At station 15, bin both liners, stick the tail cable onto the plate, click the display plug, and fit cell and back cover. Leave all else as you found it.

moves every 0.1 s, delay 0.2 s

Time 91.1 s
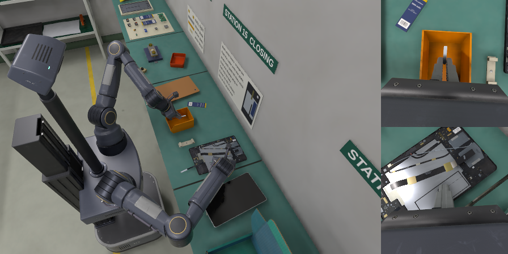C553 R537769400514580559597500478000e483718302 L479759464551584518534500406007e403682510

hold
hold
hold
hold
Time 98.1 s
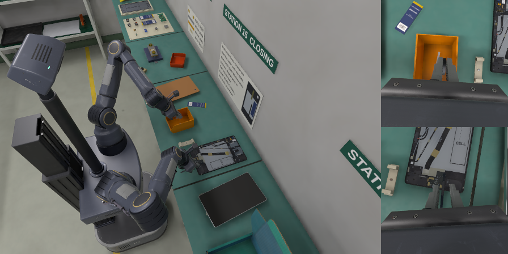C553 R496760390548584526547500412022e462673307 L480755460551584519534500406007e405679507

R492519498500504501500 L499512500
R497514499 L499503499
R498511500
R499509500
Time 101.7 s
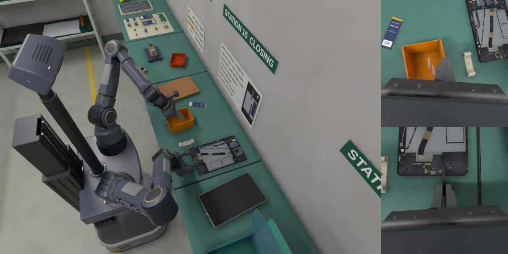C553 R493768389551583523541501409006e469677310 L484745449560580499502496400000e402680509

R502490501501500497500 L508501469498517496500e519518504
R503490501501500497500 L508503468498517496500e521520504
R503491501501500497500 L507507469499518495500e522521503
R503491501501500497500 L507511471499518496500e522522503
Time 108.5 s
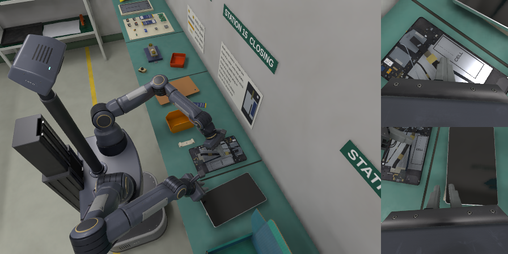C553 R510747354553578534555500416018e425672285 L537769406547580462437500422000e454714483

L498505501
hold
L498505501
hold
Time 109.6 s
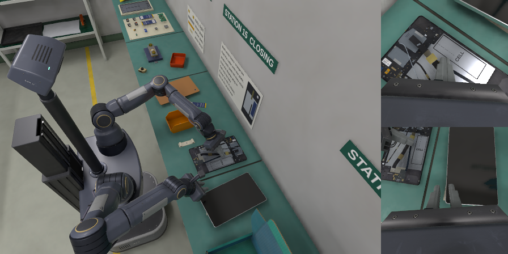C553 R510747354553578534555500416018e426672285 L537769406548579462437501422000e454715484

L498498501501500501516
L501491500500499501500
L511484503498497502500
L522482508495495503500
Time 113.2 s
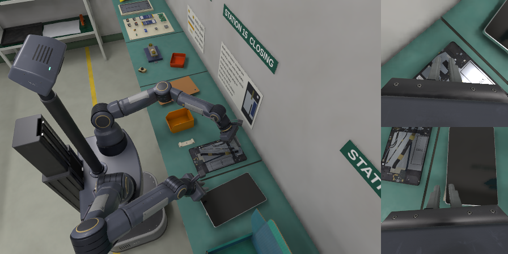C553 R510747354553578534555500416018e426672285 L556758418552579466451495413021e457714476

L471498548502494500500e471490543
L470499549501494501500e470492540
L471498548501494501500e469491535
L471498548501494501500e468491532
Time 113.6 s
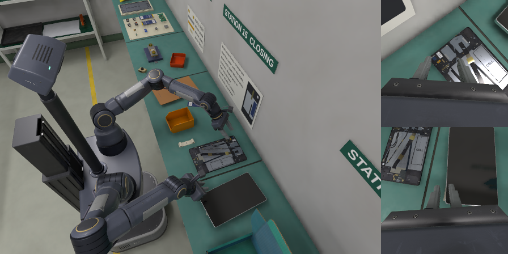C553 R510747355553578534555500416018e426672285 L544756437554580472459496409056e445708494

L470498549501494501500
L470499549501494501500
L471499548502494501500
L471498549502494501500
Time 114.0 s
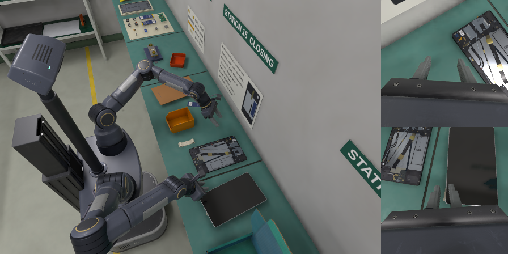C553 R510747355553578534555500416018e426672285 L532756458555581479468497405056e430704507

L471498548501494501500
L471498548501494501500e463496517
L471498548501494501500e463497515
L471499546501494501500e465497512
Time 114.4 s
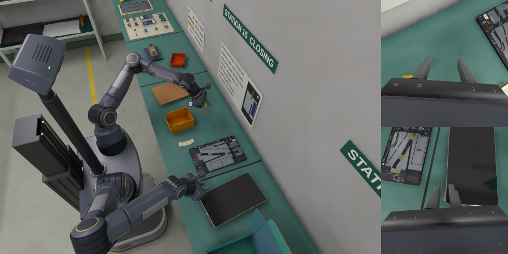C553 R510747355553578534555500416018e426672285 L519755479556582486477499403056e413701516

L472503545501494501500e466497510
L477509538501495501500e473502508
L486514524501496500500e485506506
L493517511
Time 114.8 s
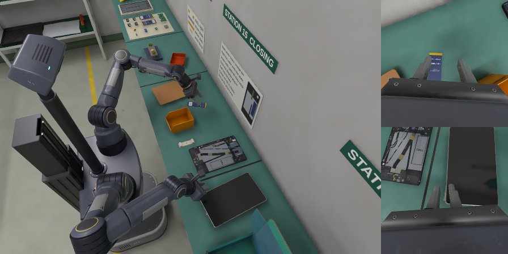C553 R510747355553578534555500416018e426672285 L507757499556583492486500401056e399700520

L498511502
hold
L499500499
hold
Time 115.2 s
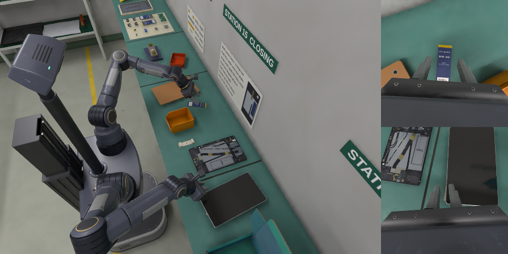C553 R510747355553578534555500416018e426672285 L506761501556582493487500401056e397702521

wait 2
L499508500500500501497
L498516500
L497518500
L498515500
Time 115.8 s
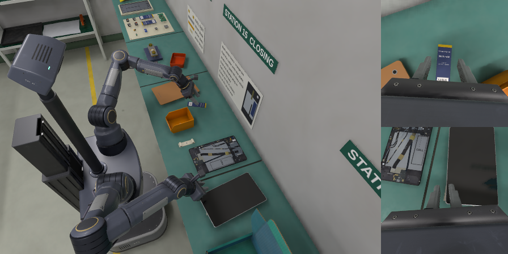C553 R510747355553578534555500416018e426672285 L506764501555583493487500401056e398703521

L499511500500500500497
L499508499
L499504499
hold
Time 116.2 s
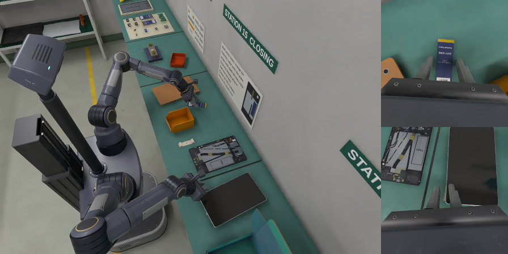C553 R510747355553578534555500416018e426672285 L506770501555583493487500401050e398706522

hold
L499500500500500500497
hold
L499500500500500500497
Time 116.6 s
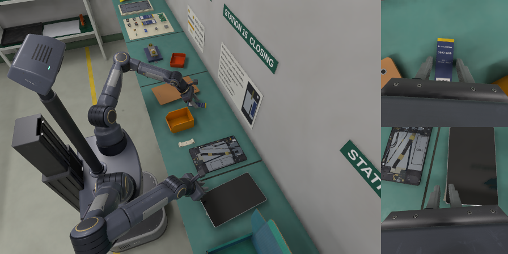C553 R510747355553578534555500416018e426672285 L506771500555583493487500401047e398706522

hold
L499500500500500500497
hold
L499500500500500501497
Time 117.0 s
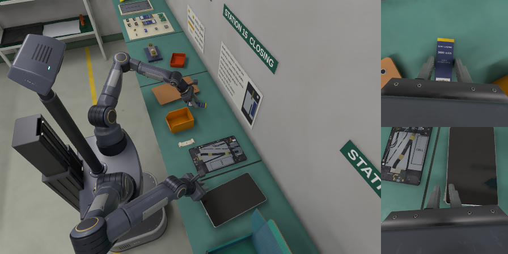C553 R510747355553578534555500416018e426672285 L506771500555583492487500401041e398706522

hold
L499500500500500500497
hold
hold
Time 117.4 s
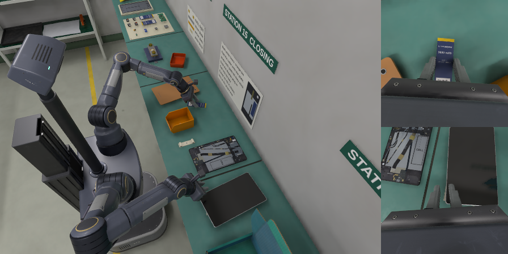C553 R510747355553578534555500416018e426672285 L506771501555583493486500401037e398706522

hold
L500491500
L502481499500499500500
L506468494
L509464486500498500500
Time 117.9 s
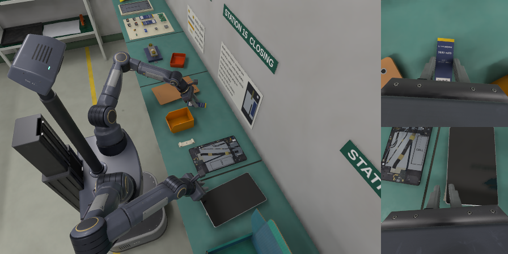C553 R510747355553578534555500416018e426672285 L506768501555583493487500401037e398704522

L514474470500496500500
L518489455500495501500e531486485
L519498450500494501500e536491483
L518499449500494500500e537491480
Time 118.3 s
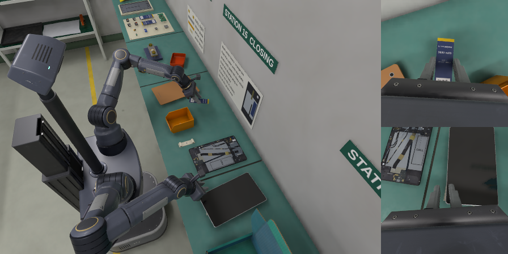C553 R510747355553578534555500416018e426672285 L511757491555583495491500400037e407696516

L518500448500494500500e539492477
L517500447500494501500e540495474
L515500449500493501500e539498472
L513500448500493500500
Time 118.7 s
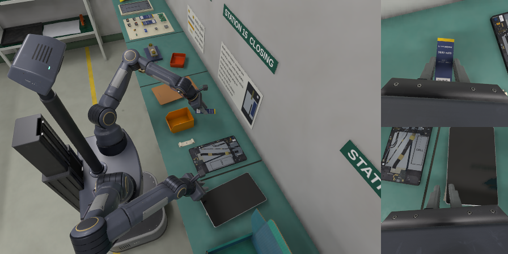C553 R510747355553578534555500416018e426672285 L520757467554584500501500400037e423693507

L511501447500494500500
L510501446500494501500
L508502445500494501500
L505502446500494500500e531505462
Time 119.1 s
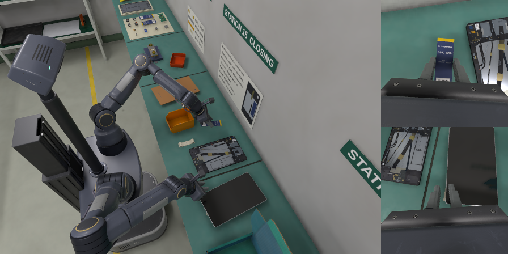C553 R510747355553578534555500416018e426672285 L525758447553585505510500400037e439692493

L504502447500494500500
L504502447499494500500
L505502447499494500500
L504502446500494501500
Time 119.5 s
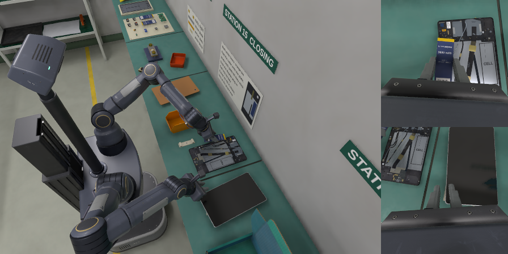C553 R510747354553578534555500416018e426672285 L528759423551585510519500402037e451694475

L504504449500494501500
L503505457500494500500
L501510474500495500500
L500514488500496500500
